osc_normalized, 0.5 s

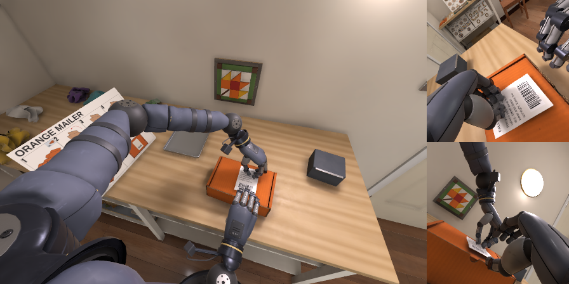R 383 35 120, 84 -1 -54, 54 -1 84, 40, tips 15 19 125, 21 74 125, 4 74 125, -12 75 122, -27 77 109. L 514 26 89, -12 -2 -99, 1 100 -2, 7, tips 16 -39 121, 21 -60 123, 4 -62 122, -12 -64 120, -27 -70 110. Base. Camera 121 28 660, 64 25 -73, 37 -93 0

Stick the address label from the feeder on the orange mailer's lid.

[-0.037, -0.083, 0.031, 0.022, 0.019, 0.000, -0.02, 0.001, -0.032, 0.000, 0.000, 0.031, 0.000, 0.000, 0.031, 0.000, 0.000, 0.031, 0.000, 0.000, 0.030, 0.000, -0.001, -0.001, 0.086, 0.000, 0.000, 0.000, 0.45, -0.003, 0.089, 0.030, 0.000, -0.047, 0.013, -0.005, -0.040, 0.021, -0.005, -0.011, 0.006, 0.000, 0.000, 0.000, 0.000, 0.000, 0.000]
